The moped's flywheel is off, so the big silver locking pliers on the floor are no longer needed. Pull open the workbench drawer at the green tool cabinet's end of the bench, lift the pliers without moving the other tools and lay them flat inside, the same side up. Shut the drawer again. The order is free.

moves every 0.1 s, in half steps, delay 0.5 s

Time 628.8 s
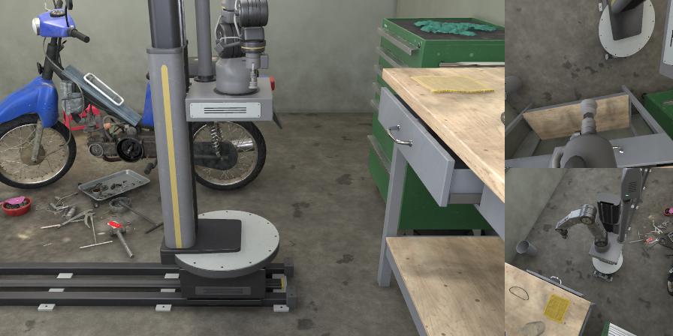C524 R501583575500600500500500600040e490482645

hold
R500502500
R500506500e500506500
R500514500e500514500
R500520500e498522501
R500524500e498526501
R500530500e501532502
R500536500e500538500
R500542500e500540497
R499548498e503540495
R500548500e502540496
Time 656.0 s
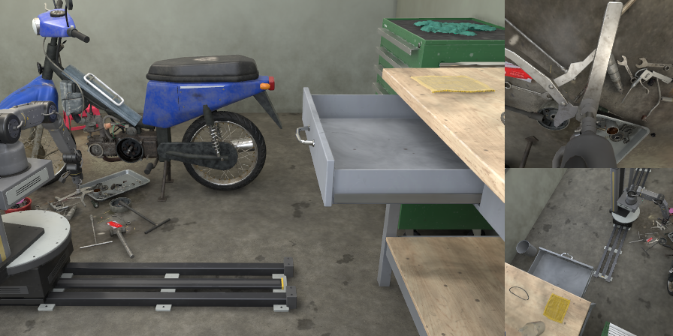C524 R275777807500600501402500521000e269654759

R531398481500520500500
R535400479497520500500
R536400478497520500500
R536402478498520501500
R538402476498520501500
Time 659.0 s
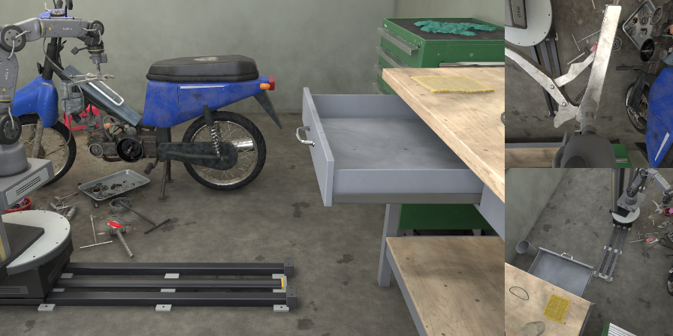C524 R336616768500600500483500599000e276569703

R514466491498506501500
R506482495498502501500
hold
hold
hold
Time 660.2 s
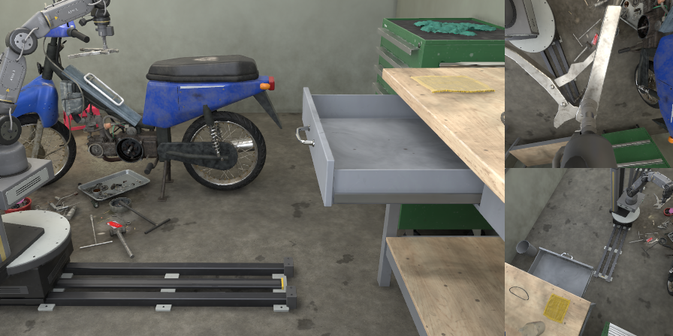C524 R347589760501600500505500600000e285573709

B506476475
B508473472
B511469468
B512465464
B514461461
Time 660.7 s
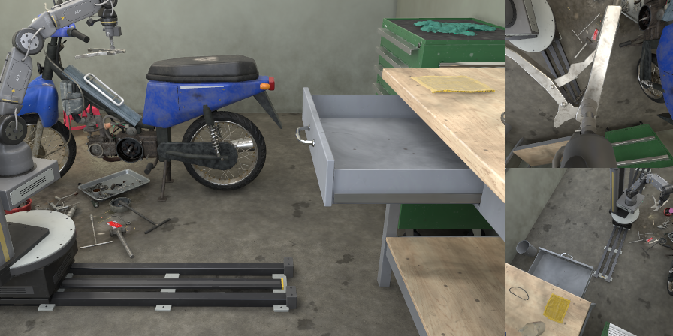C524 R358589756501600500509500600000e292573707

B517458458
B521455455
B524453452
B527450449
B530448447
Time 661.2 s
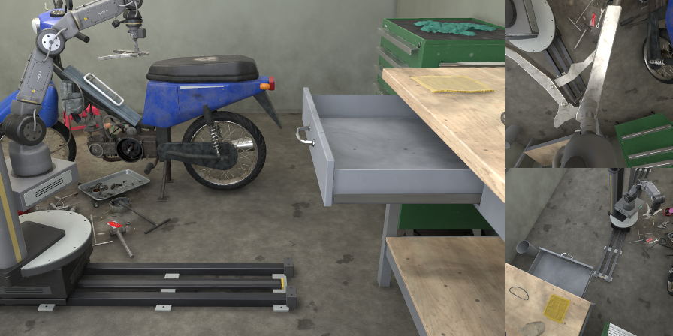C524 R387589743501600500521500598000e314573703

B534447446
B538447444
B541447442
B545447441
R500498500 B549448441
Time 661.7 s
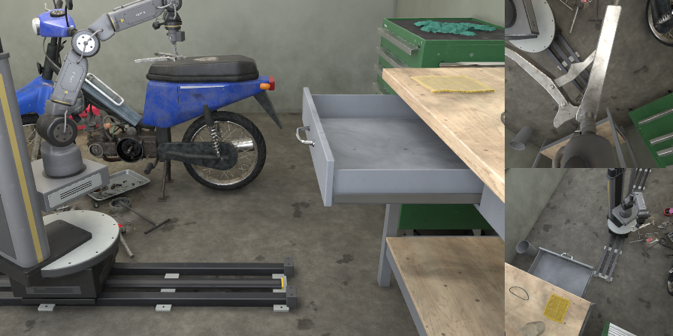C524 R430589722500600500539500592000e349573696

B552449440
B554452440
B556455440
B557458441
B558461441
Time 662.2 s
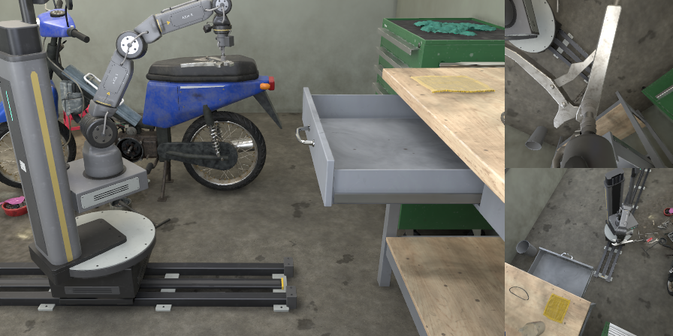C524 R478589694500600500559500581000e394573686

B558465442
B558469443
B558473445
B556476447
B554479449
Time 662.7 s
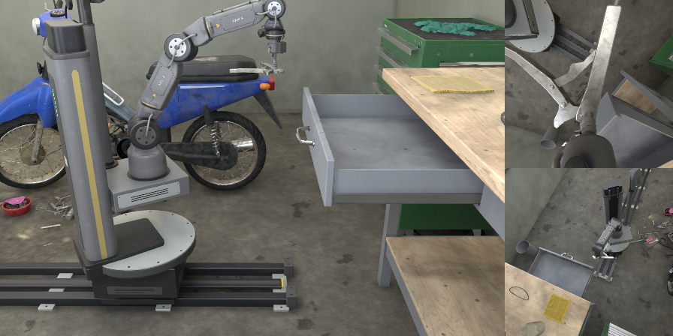C524 R524589662500600500576500565000e439573674

B551483452
B548486454
B545490457
B541492460
B537493463
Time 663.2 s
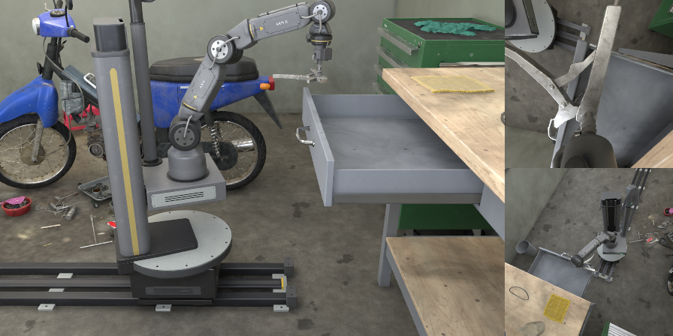C524 R557589633500600499588500547000e478573662

B534495466
B530496470
B525498474
B521499478
B517499482
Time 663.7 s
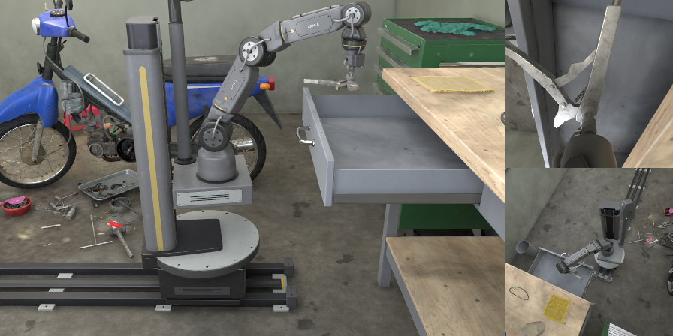C524 R577589611500600499595500531000e505573652

B513500487
B509500491
B505500495
hold
hold
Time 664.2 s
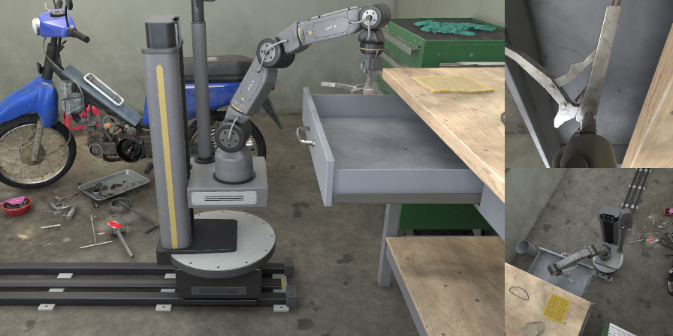C524 R586589598500600499598500521000e520573646

R498512501
R497530503
R494548502
R496562501
R498574501
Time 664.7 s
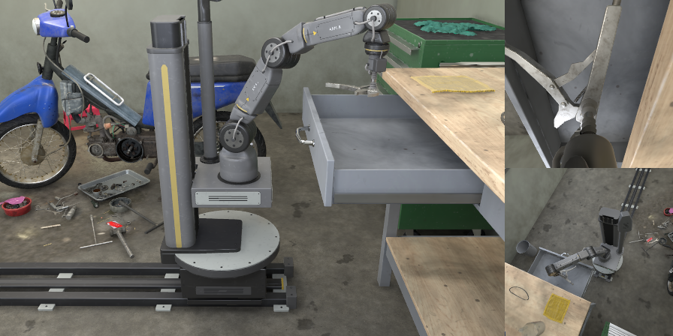C524 R588589596500600499598500519000e524573644

R498582501
R498574501
R498560501
R500544500
R500528500
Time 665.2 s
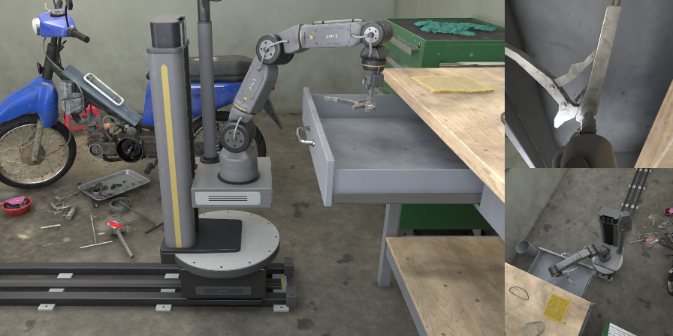C524 R588602596500600499598500519000e519570647

R498512501
hold
hold
hold
R500500500
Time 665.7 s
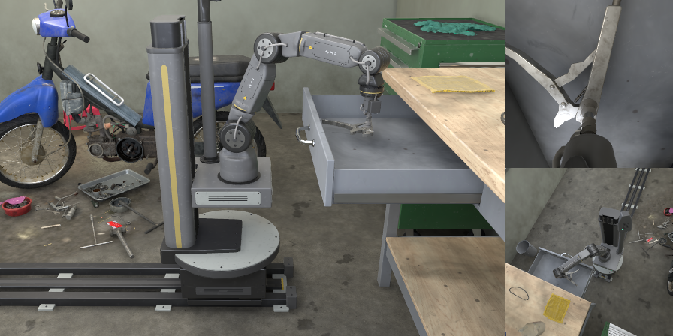C524 R588620596500600499598500519000e517569648

R500504500
R500506500
R500508500
R500508500
R500506500
R500506500
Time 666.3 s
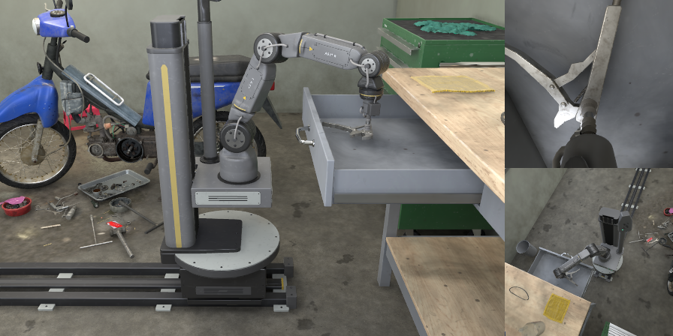C524 R587622596500600499598500519000e517569648

R500508500
R500508500
R500506500
R500506500
R499508498
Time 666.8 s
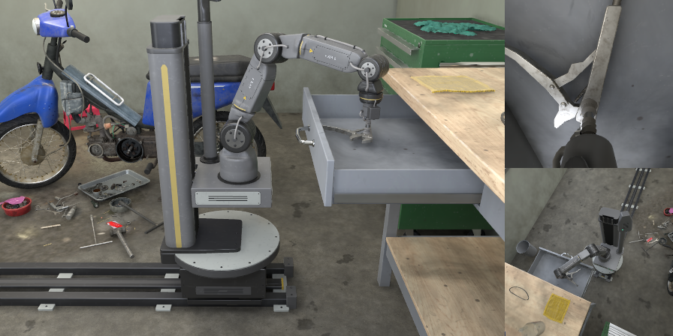C524 R588624596500600499598500519000e517570648

R500510500500500500500
R500508500
R500508500
R500498500500500500500
hold
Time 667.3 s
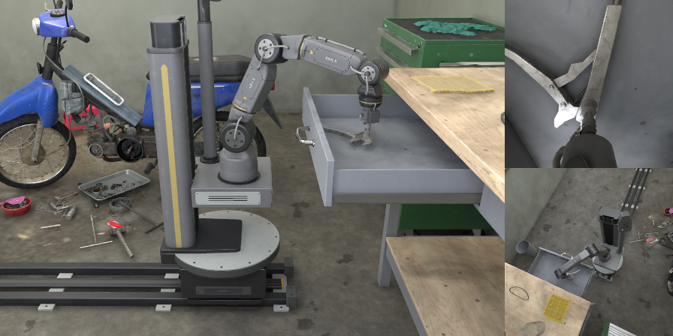C524 R588627596500600500598500519000e518570648

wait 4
R500500500499500498530
hold
R500500500498500501500
hold
hold
hold
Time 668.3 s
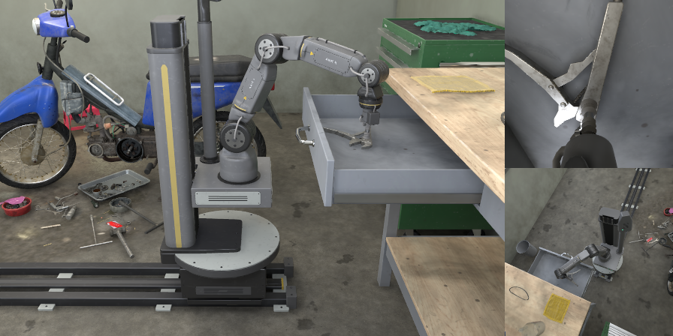C524 R588628596500600501598500519000e518570648

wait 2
R500498500
R500482500500500497500
R500460500501500494500
R500436500501500494500
R500414500499500493500
R497402497499500490500
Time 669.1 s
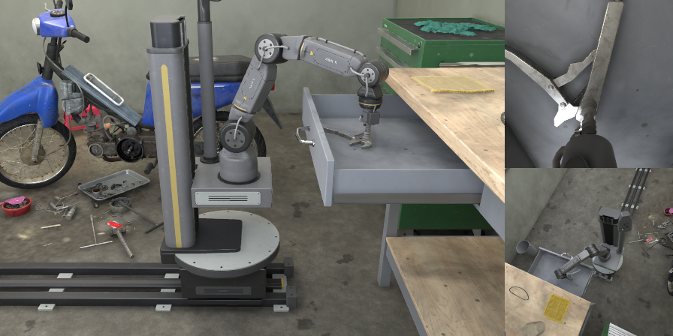C524 R588628596500600500598500519040e518570648

R493400495500500487500
R477410482500500482500
R459424467501500476500
R440452451500500472500
R429478440500500469500
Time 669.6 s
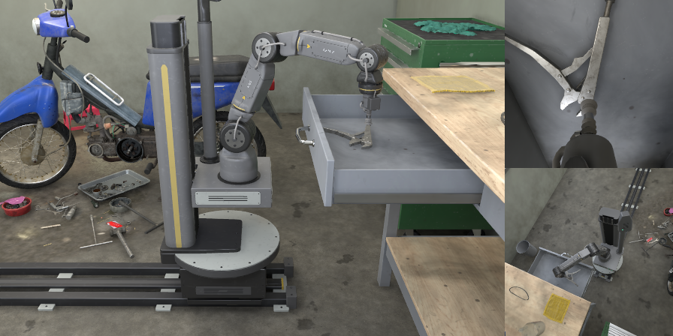C524 R588614596505600500598495519040e515569648

R422492435499500467500
R422498435499500467500
R422500435499500467500
R422502435500500469500
R420500436500502469500
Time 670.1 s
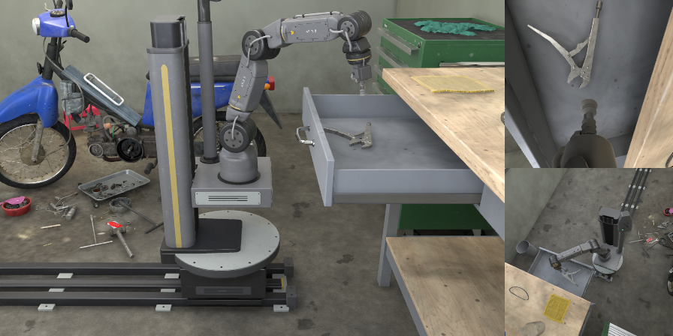C524 R579592589524597500595476519040e506566648

R422500435499502467500
R422500435499500467500
R422502435500500469500
R430510441499500467500
R441518448499500464500
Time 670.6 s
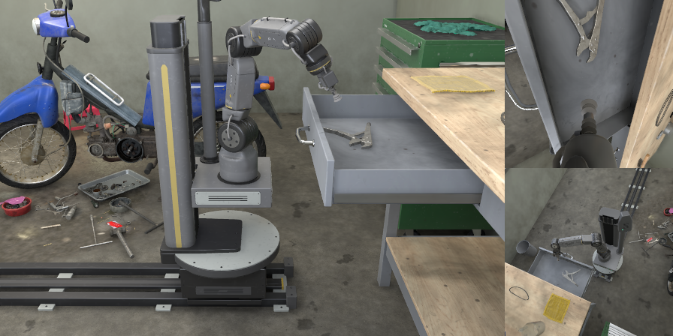C524 R557591570553585499583448519040e493564648

R455530462499500464500
R471542475499500464500
R484552487499500464500
R493560495500500466500
R500562500500500466500
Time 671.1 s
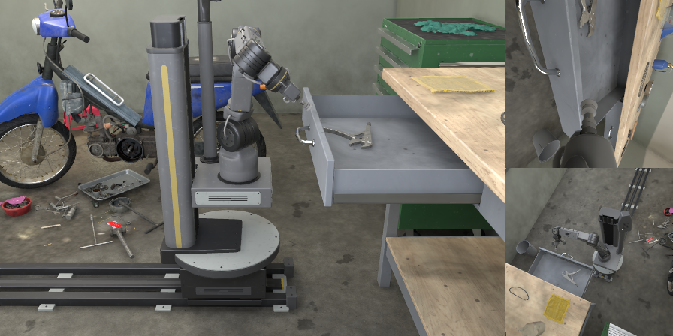C524 R536592553577564498563425519040e496565641

R503562500499500464500
R514556501500500466500
R528550500500500469500
R538534499499500474500
R538516499500500484500
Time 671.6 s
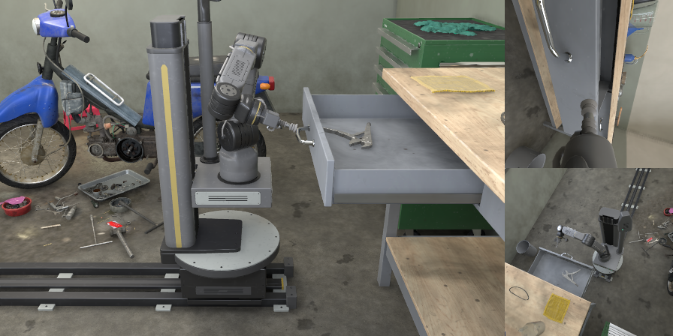C524 R528604546594534498533408520040e498569631

R527506501501500492500
hold
hold
hold
R516500500
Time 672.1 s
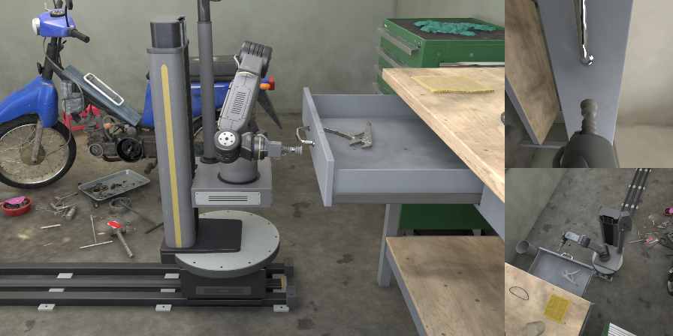C524 R533618546600504498504402520040e502573621

R531500500
R538500499
R540498498
R551500499
R567500499
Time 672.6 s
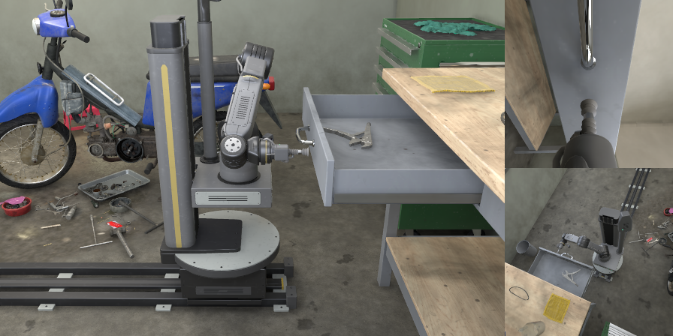C524 R537619546600500497500402520040e503574620

R587500498
R595500499e534508506
R600500497
R601500499
R601500499
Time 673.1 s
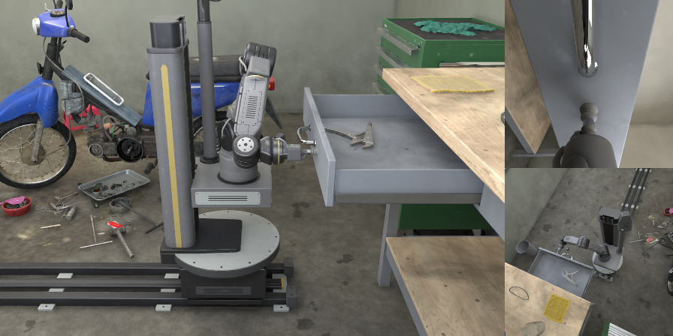C524 R546619546600500497500402520040e506574621

R601500499
R601500499
R601500499
R601500499
R599500500
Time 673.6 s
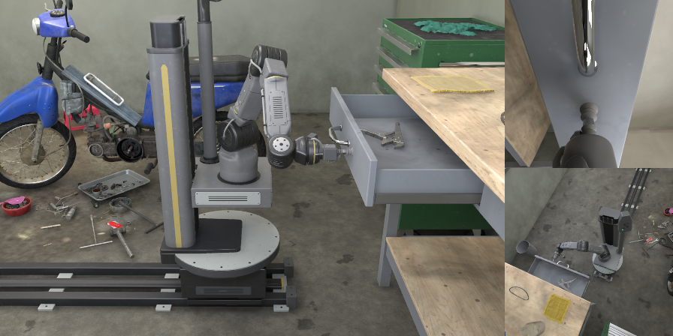C524 R571619545600500497500402520040e514576622

R597500500
R595500501
R585500502
R574500501
R564500501
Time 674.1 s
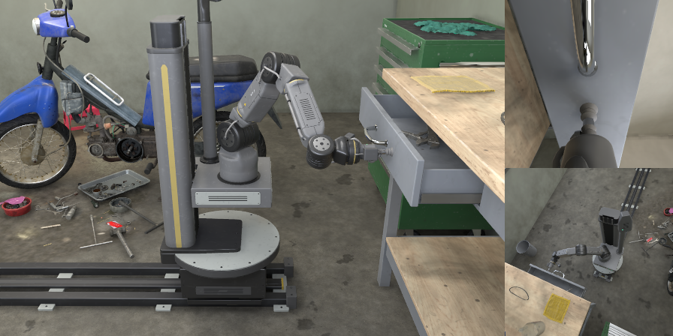C524 R597619545600500498500402520040e523581621

R557500502
R547500503e526522499
R538500502
R533500501
R527500501
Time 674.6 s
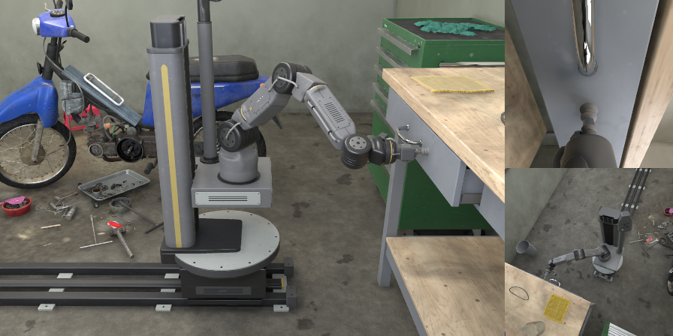C524 R619619544600500498500402520040e532589618

hold
R511500501
hold
hold
R490500503
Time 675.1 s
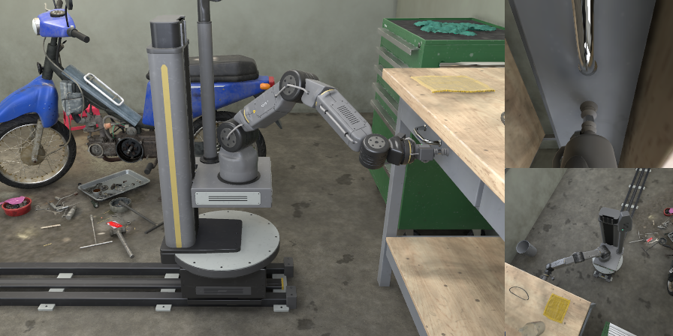C524 R631619544600500498500402520040e537594617

R466500503
R437500503
R415500501
R409498500
R415500501
R432500500
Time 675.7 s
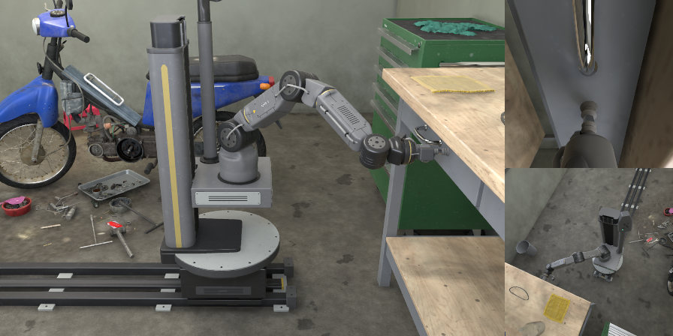C524 R629619545600500498500402519040e537594617

R454500502
R477502501
hold
hold
hold
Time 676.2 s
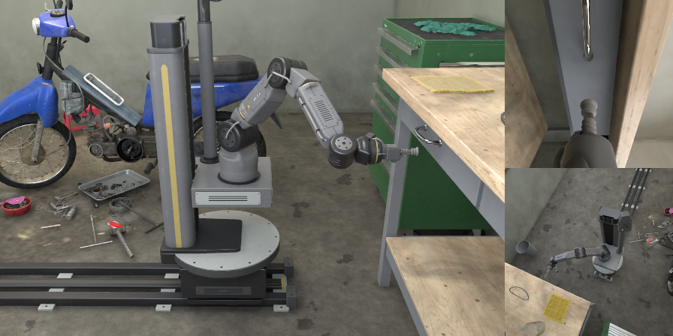C524 R607619545600500497500402520040e527584620

hold
hold
hold
hold
hold
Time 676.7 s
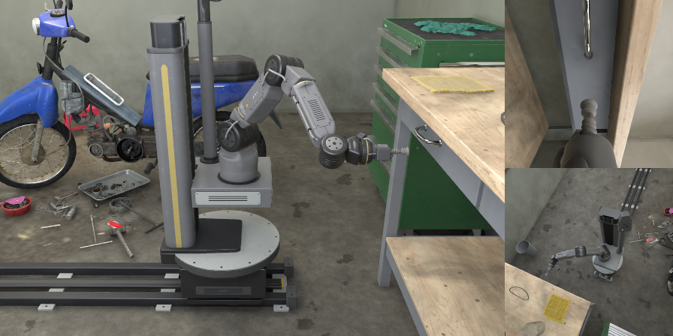C524 R602619545600500498500402520040e525582620

hold
hold
hold
hold
hold
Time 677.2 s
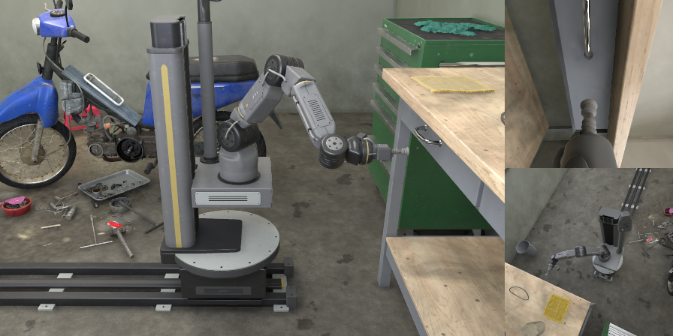C524 R603619545600500498500402520040e525582620

done
